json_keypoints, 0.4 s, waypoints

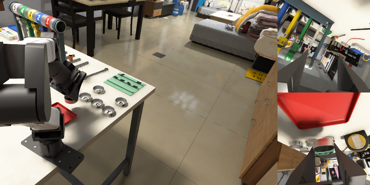R 234 -221 66, 61 -6 -79, 9 100 -1, 49. L 258 305 176, 87 -11 -47, -2 96 -28, 75. Camera -192 -645 511, 77 29 -56, 43 -89 14
{"right": {"points": [160.4, -213.2, 160.6, 231.1, -255.1, 66.5, 237.0, -186.0, 65.7]}, "left": {"points": [152.7, 318.7, 232.1, 256.5, 350.5, 162.2, 258.9, 259.3, 188.9]}}

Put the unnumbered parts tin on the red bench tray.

{"right": {"points": [112.1, -195.6, 146.7, 185.3, -234.9, 54.1, 189.1, -169.3, 52.6]}, "left": {"points": [152.7, 318.7, 232.1, 256.5, 350.4, 162.2, 258.8, 259.3, 188.9]}}
